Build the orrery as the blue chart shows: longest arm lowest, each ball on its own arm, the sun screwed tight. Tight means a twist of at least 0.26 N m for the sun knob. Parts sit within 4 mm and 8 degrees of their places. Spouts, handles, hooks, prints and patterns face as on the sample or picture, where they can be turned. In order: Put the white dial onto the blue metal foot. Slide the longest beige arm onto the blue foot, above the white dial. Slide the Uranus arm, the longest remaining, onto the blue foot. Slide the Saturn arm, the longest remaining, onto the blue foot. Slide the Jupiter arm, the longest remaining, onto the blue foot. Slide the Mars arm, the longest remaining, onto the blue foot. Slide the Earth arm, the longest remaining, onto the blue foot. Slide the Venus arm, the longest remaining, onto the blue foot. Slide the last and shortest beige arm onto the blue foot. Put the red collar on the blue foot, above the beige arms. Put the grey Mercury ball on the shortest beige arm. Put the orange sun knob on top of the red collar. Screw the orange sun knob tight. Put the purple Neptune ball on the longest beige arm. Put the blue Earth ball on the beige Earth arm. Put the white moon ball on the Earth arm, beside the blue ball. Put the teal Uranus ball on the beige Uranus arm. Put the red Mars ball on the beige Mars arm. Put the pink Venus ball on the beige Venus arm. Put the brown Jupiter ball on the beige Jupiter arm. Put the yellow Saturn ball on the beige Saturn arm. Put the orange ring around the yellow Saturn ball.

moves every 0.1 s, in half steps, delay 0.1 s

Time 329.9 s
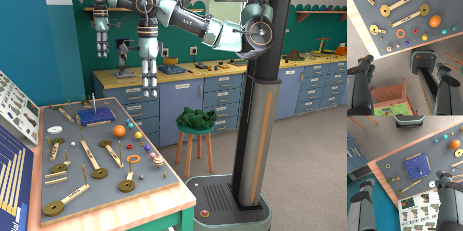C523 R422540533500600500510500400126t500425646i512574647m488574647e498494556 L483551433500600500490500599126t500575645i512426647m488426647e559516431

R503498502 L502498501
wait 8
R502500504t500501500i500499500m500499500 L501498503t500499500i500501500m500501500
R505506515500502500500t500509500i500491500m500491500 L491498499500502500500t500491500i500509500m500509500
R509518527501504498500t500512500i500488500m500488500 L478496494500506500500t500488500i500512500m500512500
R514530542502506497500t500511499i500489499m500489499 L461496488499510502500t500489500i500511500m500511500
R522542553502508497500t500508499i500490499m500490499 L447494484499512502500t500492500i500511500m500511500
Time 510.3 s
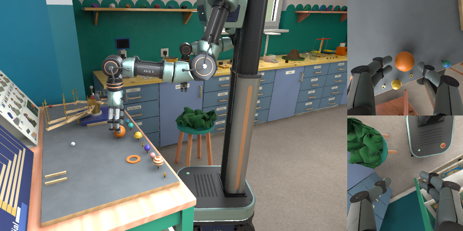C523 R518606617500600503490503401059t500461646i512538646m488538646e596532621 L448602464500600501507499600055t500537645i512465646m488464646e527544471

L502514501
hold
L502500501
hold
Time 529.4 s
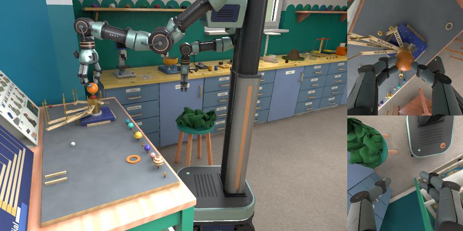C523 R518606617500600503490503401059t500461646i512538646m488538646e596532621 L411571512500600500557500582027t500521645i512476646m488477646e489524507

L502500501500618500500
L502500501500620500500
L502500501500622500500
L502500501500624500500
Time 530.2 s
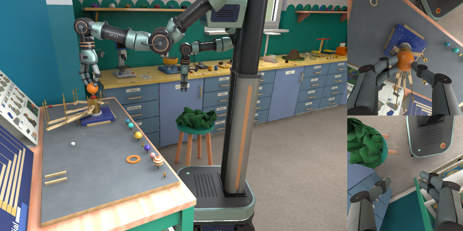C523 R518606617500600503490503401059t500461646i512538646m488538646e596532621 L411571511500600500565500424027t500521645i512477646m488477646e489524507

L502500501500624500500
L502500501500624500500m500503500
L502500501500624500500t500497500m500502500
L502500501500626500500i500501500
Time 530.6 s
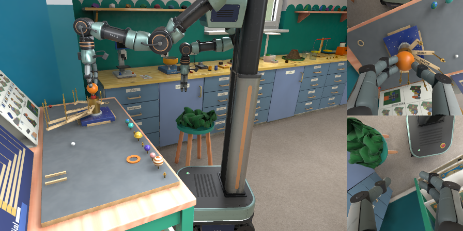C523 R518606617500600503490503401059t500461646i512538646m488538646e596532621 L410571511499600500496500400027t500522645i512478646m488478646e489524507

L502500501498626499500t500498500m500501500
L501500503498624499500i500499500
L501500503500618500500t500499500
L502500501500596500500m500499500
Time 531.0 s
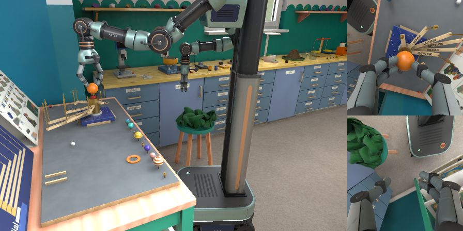C523 R518606617500600503490503401059t500461646i512538646m488538646e596532621 L410571512500600500421500439027t500522645i512477646m488478646e489524507

L502500501500568500500t500499500
L502500501500536500500t500499500m500501500
L502500501500512500500t500501500m500499500
Lt500503500i500498500m500498500
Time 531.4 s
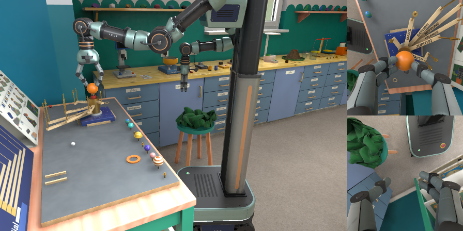C523 R518606617500600503490503401059t500461646i512538646m488538646e596532621 L410571512500600500403500476029t500522645i512476646m488477646e489523507

Lt500504500i500496500m500496500
L503500499t500507500i500494500m500495500
Lt500507500i500496500
Lt500504500
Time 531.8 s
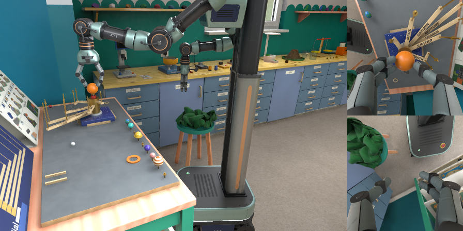C523 R518606617500600503490503401059t500461646i512538646m488538646e596532621 L410571512500600500403500476038t500528645i512472647m488473646e489524507

hold
hold
L503498499500476500500
L503498499500448500500
L501498498500414500500
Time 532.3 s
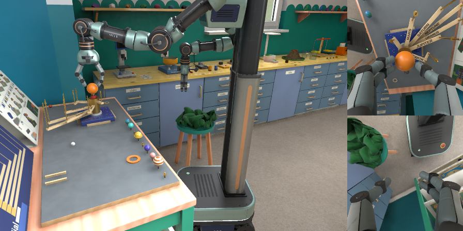C523 R518606617500600503490503401059t500461646i512538646m488538646e596532621 L410571512500600500406500465042t500530645i512471647m488472646e489524507

L502498497502392501500
L504498498502378501500
L505498499500376500500
L503498499500376500500
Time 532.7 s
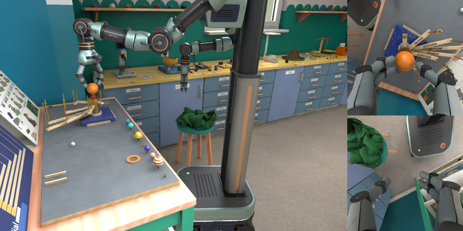C523 R518606617500600503490503401059t500461646i512538646m488538646e596532621 L410571511500600500446500416042t500530645i512471647m488472646e489524506

L503498499500376500500
L503498499500374500500
L503498499500374500500
L504498500500374500500
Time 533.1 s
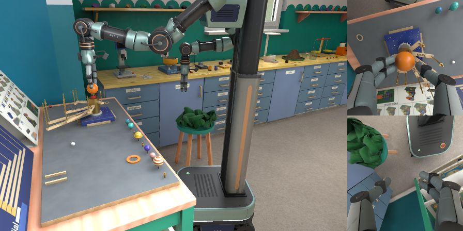C523 R518606617500600503490503401059t500461646i512538646m488538646e596532621 L410571511500600500530500404042t500530645i512471647m488472646e489524507

L504498500500378500500
L504498500502374501500
L502498501502374501500
L502500501500374500500
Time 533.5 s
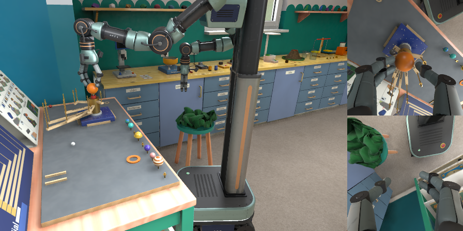C523 R518606617500600503490503401059t500461646i512538646m488538646e596532621 L411571512500600500592500462042t500530645i512471647m488472646e489524507

L500498500500376500500
L502498501500378500500
L503498499500382500500
L503498499500380500500
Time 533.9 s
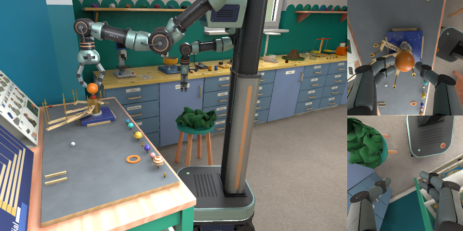C523 R518606617500600503490503401059t500461646i512538646m488538646e596532621 L411571512500600500584500555042t500530645i512471647m488472646e489524507

L500498500500376500500
L500498500500376500500
L500498500500374500500
L501498498500374500500
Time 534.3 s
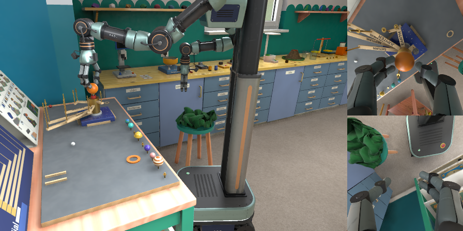C523 R518606617500600503490503401059t500461646i512538646m488538646e596532621 L410571512500600500524500597042t500530645i512471647m488471646e489524507

L499498497500376500500
L501498498500376500500
L501498498499380502500
L501498498499396502500
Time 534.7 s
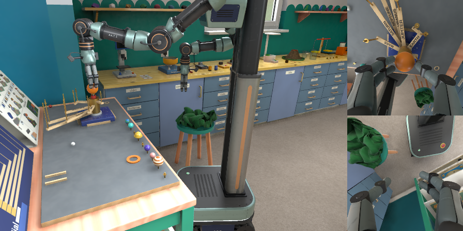C523 R518606617500600503490503401059t500461646i512538646m488538646e596532621 L410572512501600500440500580042t500530645i512471647m488472646e488523507

L501498498500424500500t500497500i500503500m500503500
L503498499500456500500t500495500i500505500m500505500
Lt500495500
Lt500499500i500501500m500500501
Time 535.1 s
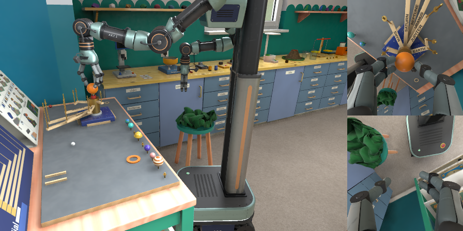C523 R518606617500600503490503401059t500461646i512538646m488538646e596532621 L410572511500600500406500535037t500528645i512473647m488474646e489524506

Lt500495498i500503499m500504499
hold
L501498498502502501500t500495499i500504499m500505499
L501498498502522501500
L503500499500548500500
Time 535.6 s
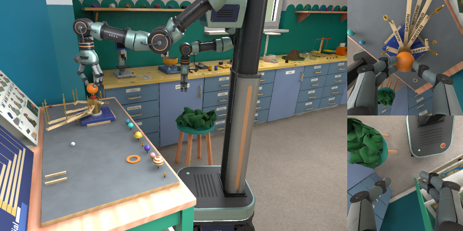C523 R518606617500600503490503401059t500461646i512538646m488538646e596532621 L410571511500600500408500539030t500524645i512477646m488476646e489524506

L502500501500580500500t500496499m500504499
L503500502500606500500i500503500
L503500502500622500500
L504500500500624500500
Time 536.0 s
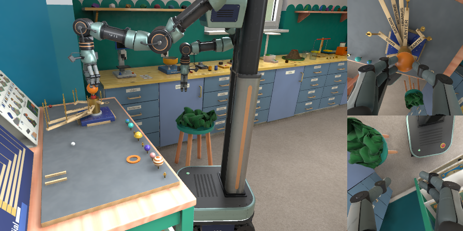C523 R518606617500600503490503401059t500461646i512538646m488538646e596532621 L410571512500600500443500582029t500524645i512477646m488477646e489524506

L504500500500626500500
L504500500500626500500
L505500499500622500500
L504500498500622500500
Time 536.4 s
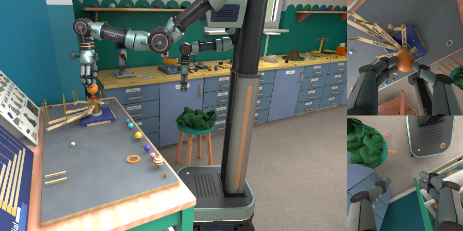C523 R518606617500600503490503401059t500461646i512538646m488538646e596532621 L410571512500600500538500593029t500523645i512477646m488477646e489524507

L504500498500618500500i500504499
L504500498500618500500
L504502498500620500500
L504502498500620500500t500497500
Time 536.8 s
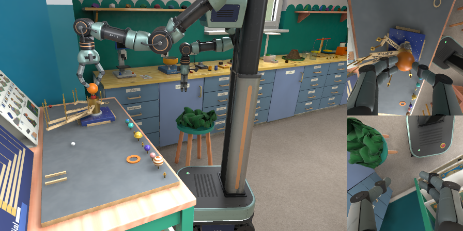C523 R518606617500600503490503401059t500461646i512538646m488538646e596532621 L411571512500600500594500534028t500523644i512477646m488478646e489524507

L504500498500618500500
L502500497500622500500
L502502497500624500500
L502502497500628500500i500505499
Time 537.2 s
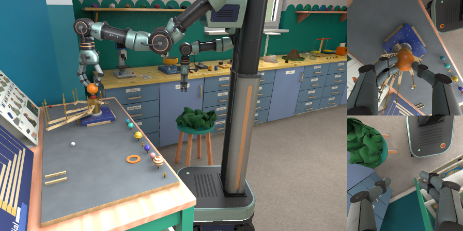C523 R518606617500600503490503401059t500461646i512538646m488538646e596532621 L411571511500600500588500453028t500522645i512477646m488478646e489524506

L501502498500626500500
L501502498500624500500
L501502498500624500500m500503500
L501502498500624500500
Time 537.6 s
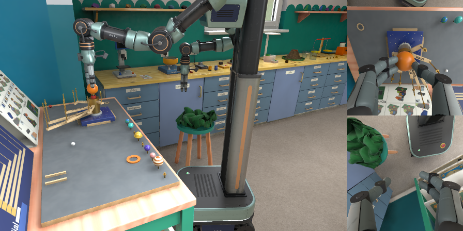C523 R518606617500600503490503401059t500461646i512538646m488538646e596532621 L410571511500600500530500405028t500522645i512477646m488478646e489524506

L501502498500624500500
L501502498500624500500
L501502498499624502500m500502500
L501502498499626502500t500499500i500504499
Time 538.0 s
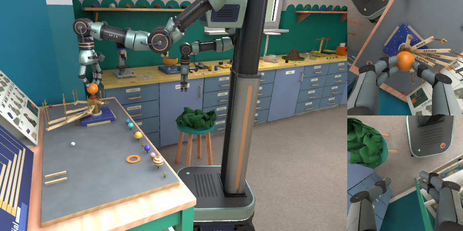C523 R518606617500600503490503401059t500461646i512538646m488538646e596532621 L410571511500600500446500416028t500523645i512477646m488478646e489524506

L501502498500610500500i500503499m500501500
L501502498500584500500i500502499
L501502498500552500500t500499500i500501500
L501502498500524500500t500500499i500500501m500499500
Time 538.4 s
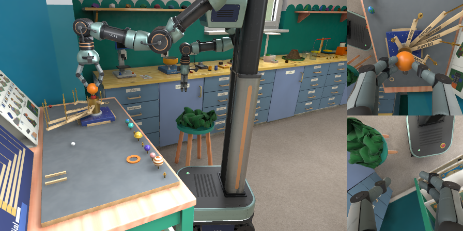C523 R518606617500600503490503401059t500461646i512538646m488538646e596532621 L410571512500600500404500473028t500523645i512477646m488478647e489524506

Lt500502500i500498500m500498500
Lt500503500i500497500m500497500
Lt500504501i500496500m500496500
Lt500506500i500495500m500494500
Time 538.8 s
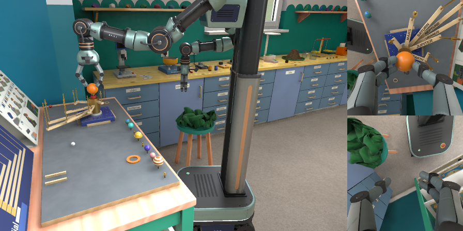C523 R518606617500600503490503401059t500461646i512538646m488538646e596532621 L410572511500600500403500476034t500525645i512475646m488475646e489524506

L501498498499500502500t500506500i500495500
Lt500503500i500498500
Lm500499500
hold
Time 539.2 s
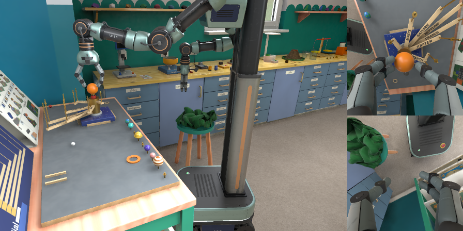C523 R518606617500600503490503401059t500461646i512538646m488538646e596532621 L410572511500600500403500476042t500530645i512471647m488471647e489524506

hold
L503498499500476500500
L503498499500448500500
L503498499500414500500
L503498499500390500500
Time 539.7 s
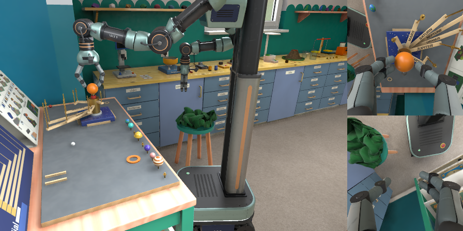C523 R518606617500600503490503401059t500461646i512538646m488538646e596532621 L410572511500600500416500445042t500530645i512471647m488471647e489524506

L503498499500380500500
L503498499500374500500
L504498498502376501500
L504498498502376501500
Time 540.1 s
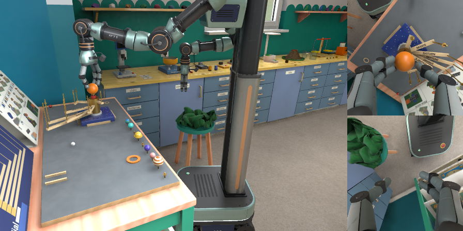C523 R518606617500600503490503401059t500461646i512538646m488538646e596532621 L410572511500600500486500401042t500530645i512471647m488471647e489524506

L504498498500374500500
L503498502500374500500
L503498502500374500500
L503498502500374500500
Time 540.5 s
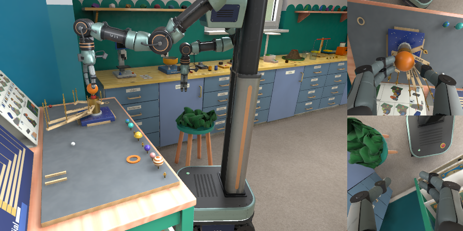C523 R518606617500600503490503401059t500461646i512538646m488538646e596532621 L410572511500600500559500419042t500530645i512471647m488471647e489524506

L503498499500378500500
L502498501502378501500
L503498499502380501500
L502498501500380500500
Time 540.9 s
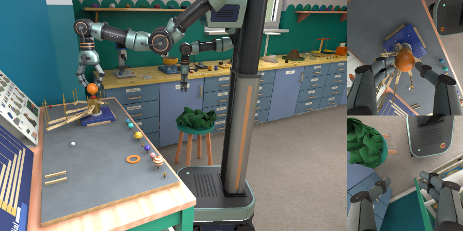C523 R518606617500600503490503401059t500461646i512538646m488538646e596532621 L410572512500600500600500502042t500530645i512471647m488471647e489524507

L502498501500382500500
L502498501500382500500
L502498501500380500500
L500498500500380500500
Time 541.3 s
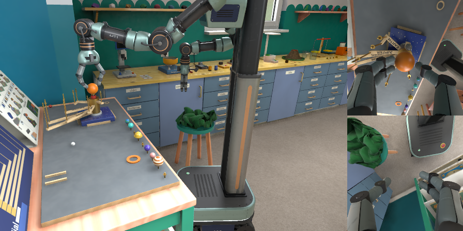C523 R518606617500600503490503401059t500461646i512538646m488538646e596532621 L411572512500600500573500568042t500530645i512471647m488471647e489524507

L500498500502382501500
L500498500502382501500
L500498500500378500500
L500498500500378500500
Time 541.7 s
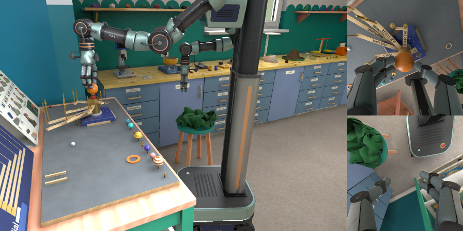C523 R518606617500600503490503401059t500461646i512538646m488538646e596532621 L410572512500600500499500600042t500530645i512471647m488471647e489524507

L501498498500376500500
L501498498500374500500
L501498498500386500500
L501498498500412500500
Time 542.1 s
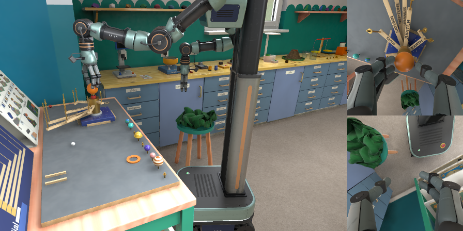C523 R518606617500600503490503401059t500461646i512538646m488538646e596532621 L410572512500600500423500564042t500530645i512471647m488471647e489524507

L503498499500442500500t500496500i500505500m500505500
L503498499500474500500
Lt500496500i500505500m500505500
Lt500499500i500501500m500501500
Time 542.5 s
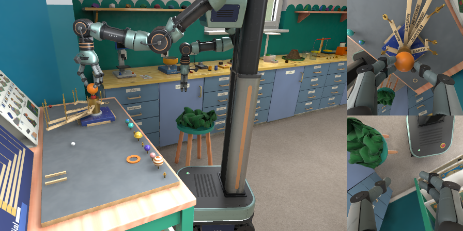C523 R518606617500600503490503401059t500461646i512538646m488538646e596532621 L410572512500600500406500534035t500526645i512475647m488474647e489524507

Lt500496499i500504499m500504499
hold
L500498500500514500500t500495499i500505499m500505499
L502498501500536500500
L502498501500568500500
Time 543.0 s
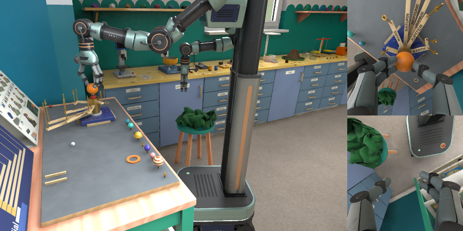C523 R518606617500600503490503401059t500461646i512538646m488538646e596532621 L410572512500600500408500540031t500524645i512476646m488476646e488523507

L502500501500598500500i500505499m500505499
L502500501500618500500
L502500501502624501500
L503500499502624501500
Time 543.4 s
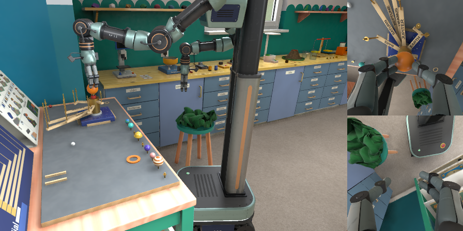C523 R518606617500600503490503401059t500461646i512538646m488538646e596532621 L410572512500600500455500589029t500523645i512477646m488476646e488523507

L503500499500626500500
L503500499499626502500
L502500501500624500500t500496499m500503499
L503500499500620500500
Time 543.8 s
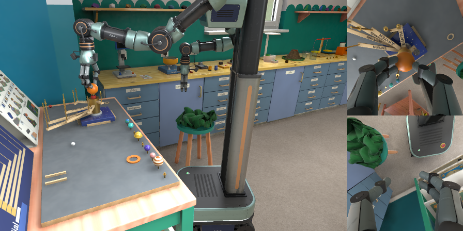C523 R518606617500600503490503401059t500461646i512538646m488538646e596532621 L410572512500600500539500592029t500524645i512478646m488477646e489524507

L503500499500618500500
L503500499500620500500
L503500499500618500500
L503500499500618500500
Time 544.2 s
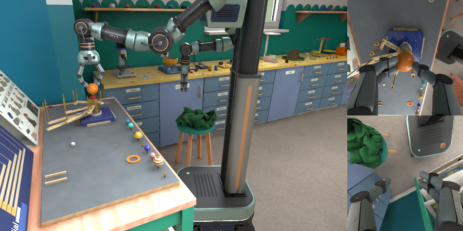C523 R518606617500600503490503401059t500461646i512538646m488538646e596532621 L410572512500600500597500524029t500524645i512478646m488477646e489524507

L502500497500624500500
L502500497500624500500
L501500498500624500500
L501500498500624500500
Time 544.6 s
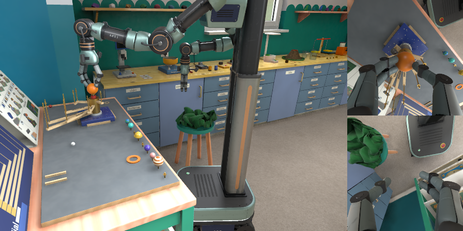C523 R518606617500600503490503401059t500461646i512538646m488538646e596532621 L410572512500600500581500441029t500524645i512478646m488477646e489524507

L501500498500624500500
L499500497500624500500
L499500497500624500500
L499500497500624500500
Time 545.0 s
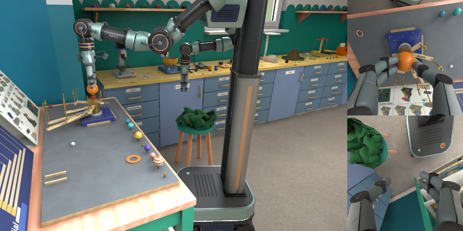C523 R518606617500600503490503401059t500461646i512538646m488538646e596532621 L410572511500600500517500402029t500524645i512478646m488477646e489524506

L498500499499626502500
L498500499499624502500
L500500500499624502500
L500500500500618500500
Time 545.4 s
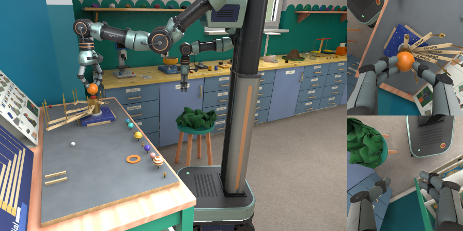C523 R518606617500600503490503401059t500461646i512538646m488538646e596532621 L410572511500600500435500424029t500523645i512477646m488477646e489524506

L500500500500596500500
L500500500500566500500t500498500i500502500m500502500
L500500500499536502500t500499500i500501500m500501500
Lt500501500i500499500m500499500
